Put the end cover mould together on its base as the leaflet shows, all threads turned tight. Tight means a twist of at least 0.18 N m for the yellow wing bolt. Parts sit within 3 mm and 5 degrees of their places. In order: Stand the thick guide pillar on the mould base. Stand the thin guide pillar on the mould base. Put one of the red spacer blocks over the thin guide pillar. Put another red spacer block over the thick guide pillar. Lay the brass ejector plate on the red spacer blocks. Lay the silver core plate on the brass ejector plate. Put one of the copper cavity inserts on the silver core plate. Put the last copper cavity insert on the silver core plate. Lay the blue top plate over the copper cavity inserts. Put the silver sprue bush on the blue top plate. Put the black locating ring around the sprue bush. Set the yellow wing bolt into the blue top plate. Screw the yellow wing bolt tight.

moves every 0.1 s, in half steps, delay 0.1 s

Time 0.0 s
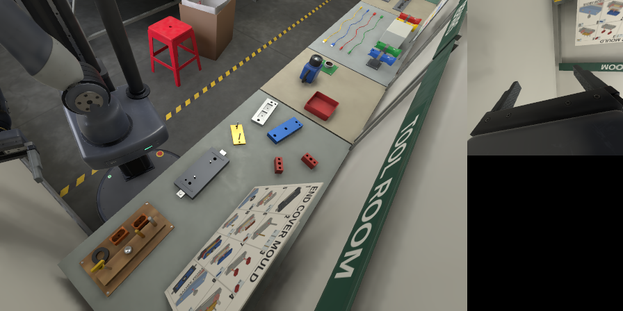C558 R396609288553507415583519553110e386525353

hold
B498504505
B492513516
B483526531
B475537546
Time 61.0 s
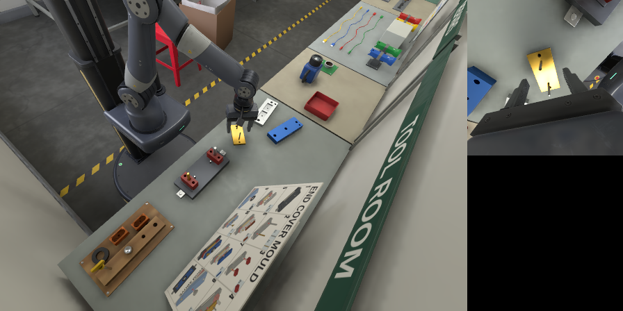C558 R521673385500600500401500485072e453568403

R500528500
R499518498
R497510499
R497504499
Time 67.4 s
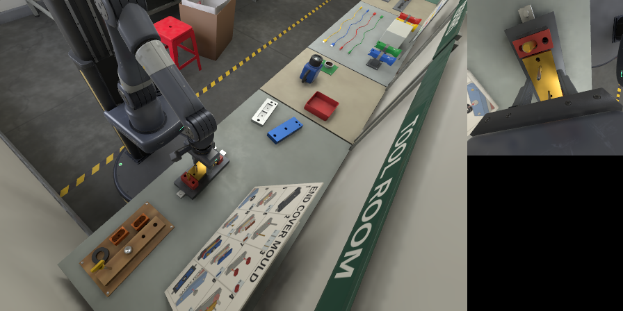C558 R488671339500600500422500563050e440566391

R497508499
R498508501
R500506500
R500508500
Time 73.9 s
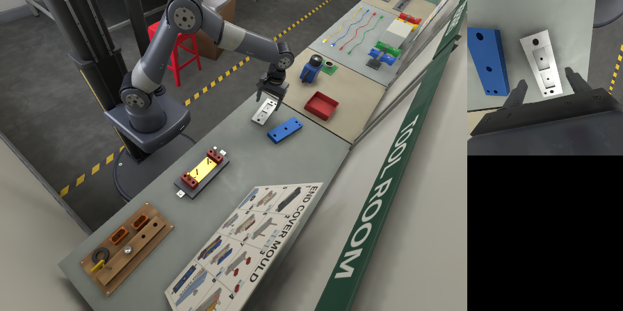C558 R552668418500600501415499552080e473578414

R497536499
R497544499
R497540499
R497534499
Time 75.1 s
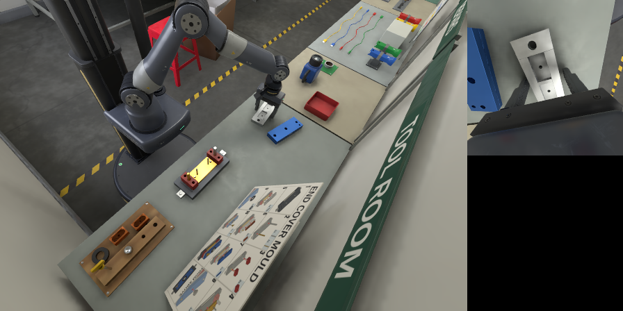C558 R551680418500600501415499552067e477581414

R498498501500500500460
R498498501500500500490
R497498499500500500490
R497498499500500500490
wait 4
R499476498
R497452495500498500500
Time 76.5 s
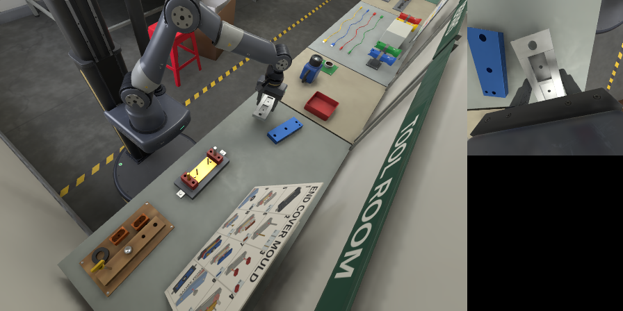C558 R549666415500600500409500542058e470576413

R453466442500436500500
R452480440500436500500
R451488438500436500500
R452490440498434501500
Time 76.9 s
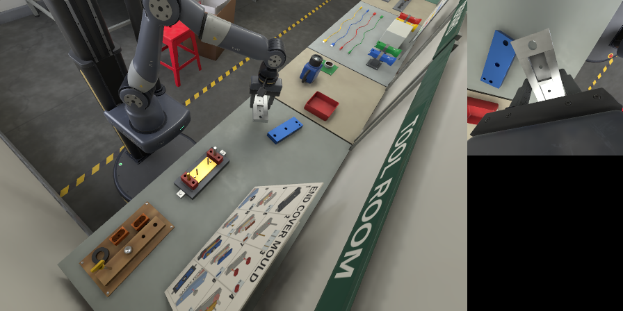C558 R539658403500600501400500498058e460571408

R452490440498434501500
R451490438500434500500
R449490439500434500500
R451490443500436500500
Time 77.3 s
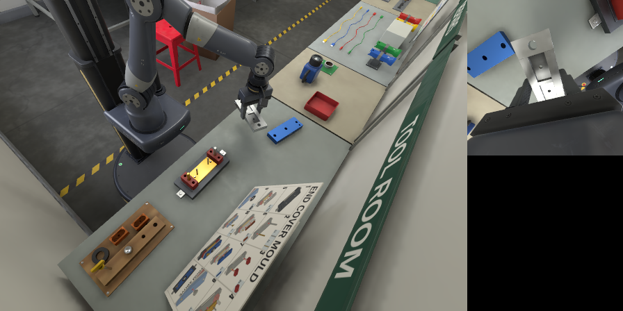C558 R529656390500600500413500450058e452567405

R453490442500436500500
R452490440500436500500
R452490440498436501500
R453492442498436501500
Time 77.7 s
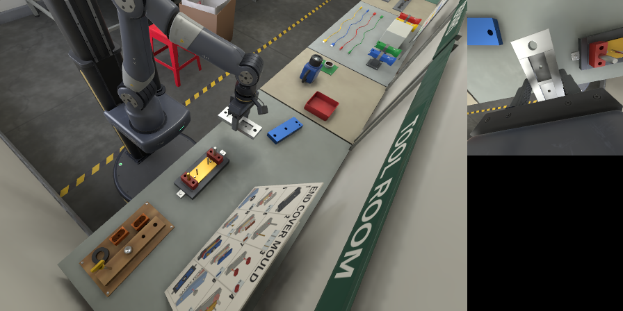C558 R519655377500600501447501415058e444565403

R452490440500434500500
R452490440500434500500
R452490440500434500500
R450492441500434500500
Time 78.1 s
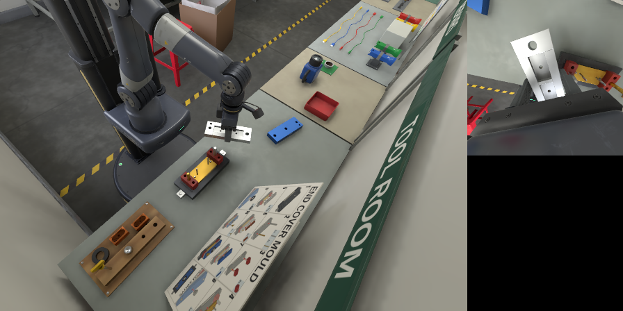C558 R508653364500600501493501400058e439564401

R450492441498436501500
R453490442498436501500
R454490441500436500500
R456492444500438500500
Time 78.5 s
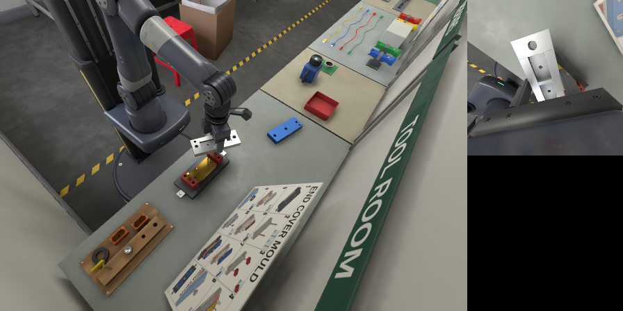C558 R498652351500600500541500409058e435564400

R462496455500448500500
R467500463500458500500
R479506475498472501500
R488512486498484501500
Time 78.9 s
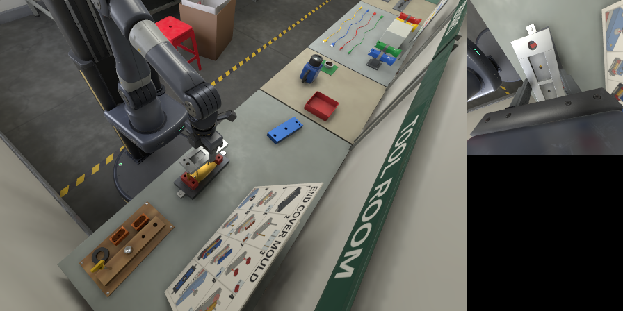C558 R489651341500600501573501432058e434564397

hold
R497502499
hold
hold
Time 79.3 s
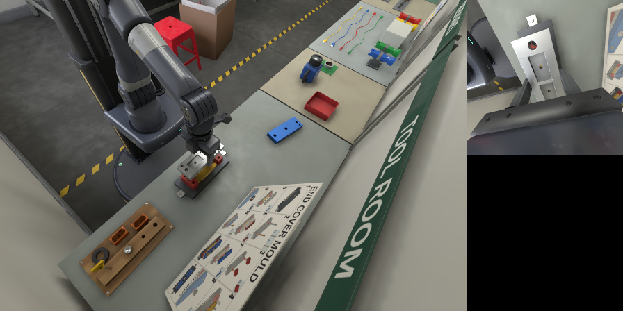C558 R488653339500600500578500437058e434564396

hold
R500498500
R500502500
R501506502
R501508502
R500508500
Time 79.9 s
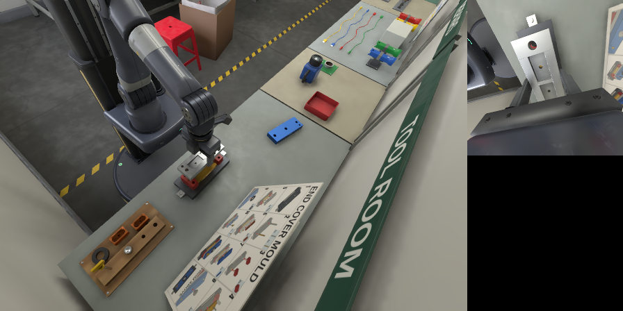C558 R488654339500600500578500437058e435564396

R497506499
R497506499
R498508501
R498508501
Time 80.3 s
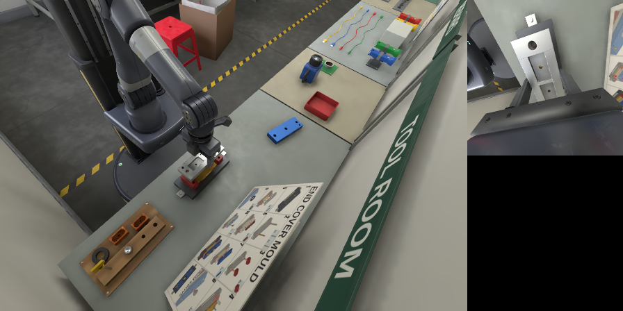C558 R488656339500600500578500437058e435564396

R498508501
R500508500
R500508500
R498508501
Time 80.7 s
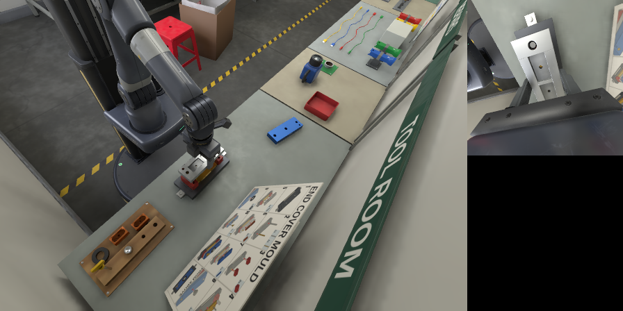C558 R488659339500600500578500437058e436564395

R498508501
R500508500
R500508500
R498506501
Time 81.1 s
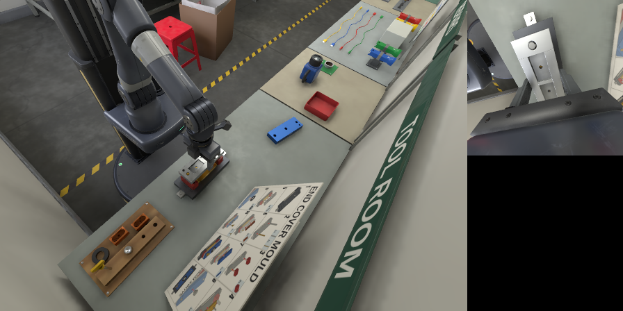C558 R488661339500600500578500437058e437565394

R497506499
R497508499
R500508500
R500508500
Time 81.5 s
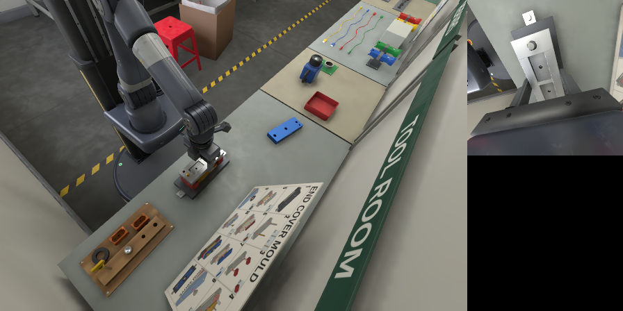C558 R488664339500600500578501437058e437565393

R498508501
R498508501
R498508501
R500508500
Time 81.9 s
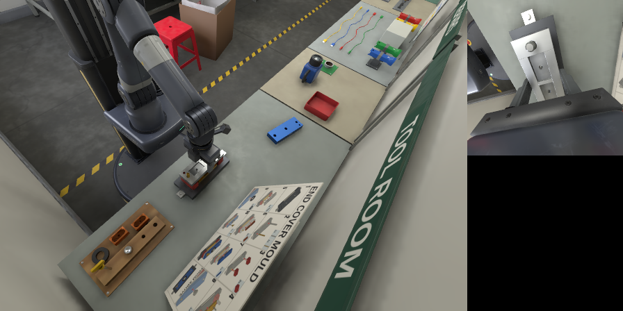C558 R488666339500600500578500437058e438565393

R500506500
R498504501
hold
hold
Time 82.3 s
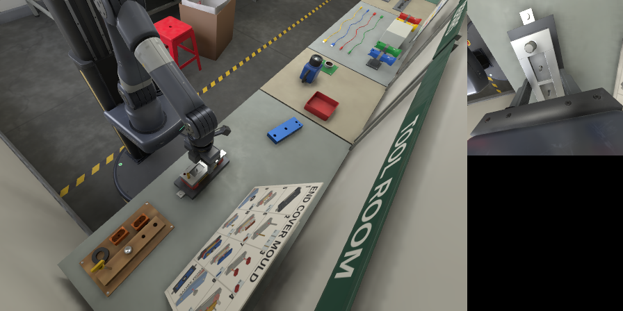C558 R488668339500600500578500437058e439565392

R500498500500500500500
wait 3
R499500498500500500510
hold
R498498501
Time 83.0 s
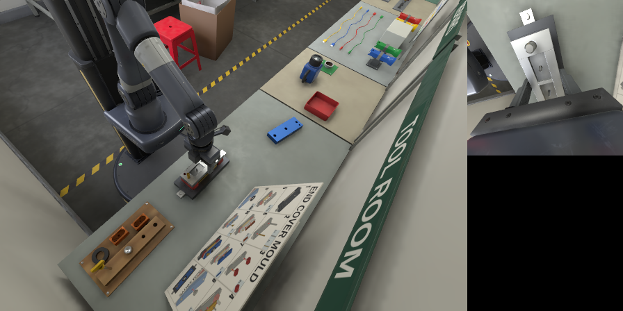C558 R488668339500600500578500437062e439566392

R498498501
hold
hold
R498482501
R497464499
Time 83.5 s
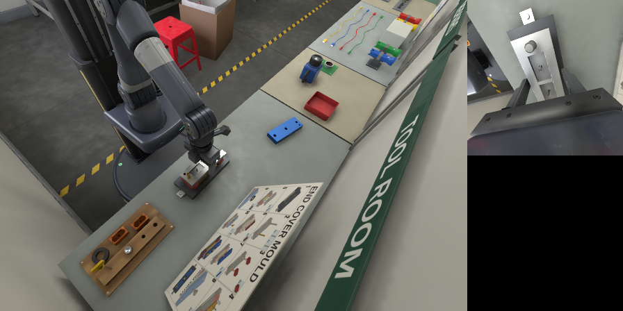C558 R488668339500600500578500437068e439565392

R491452492
R480446481501500502493
R458446460
R438454437500500500490
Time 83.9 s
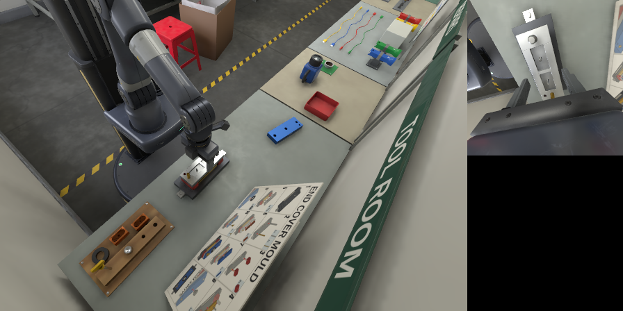C558 R486658337500600500578500437063e435564395

R425470423
R418484418500498500492
R414494416
R416500415500500500493
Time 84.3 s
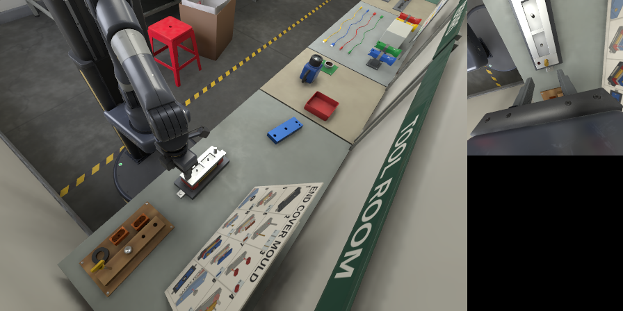C558 R471651322500600500578500437045e432565391

R419508415
R418516418
R428528428
R438538437
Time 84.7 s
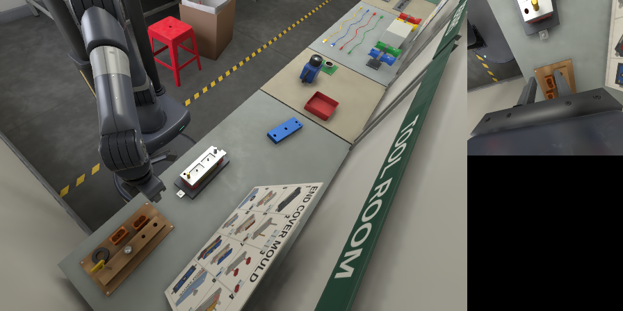C558 R453652304501600501578500437038e430568380

R457546458
R473548474
R486540487
R495528496
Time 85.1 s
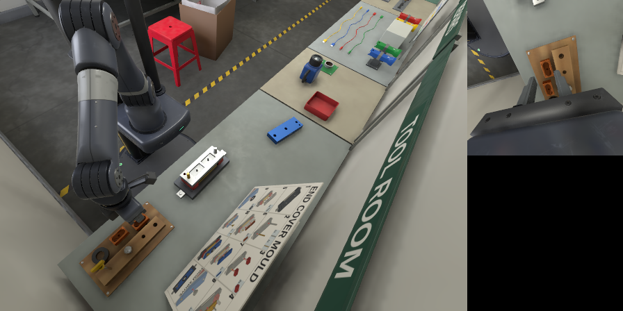C558 R443663293501600501578500437038e429572369

R500514500
R501504502
hold
hold
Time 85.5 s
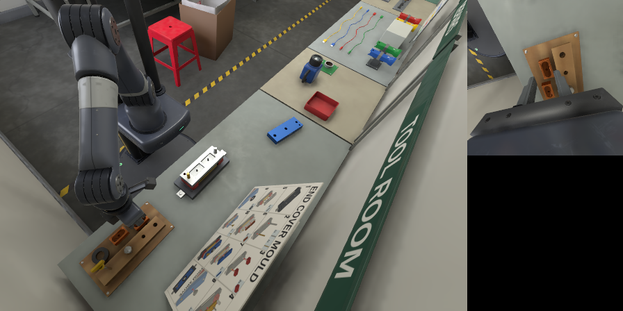C558 R442666293500600500578500437038e429573368

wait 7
R501500502
hold
hold
hold
R499516503
R499532503
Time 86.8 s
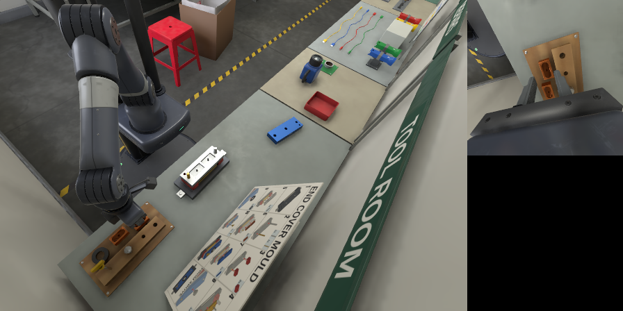C558 R443666293500600500578500437038e429573368

R501536502
R500532500
R498518501
R498506501
